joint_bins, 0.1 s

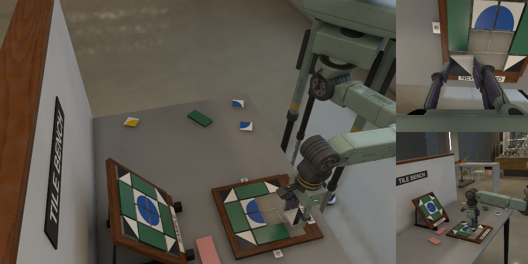R joints -62 101 80 94 79 98 2, 742 125 75, 2 0 -100, -59 -81 -1, 47. Torso joints 615. Base. Camera 1327 211 885, -58 -44 -69, -60 80 0

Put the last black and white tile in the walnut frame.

128 127 129 127 129 127 129 88 128 128 128 128
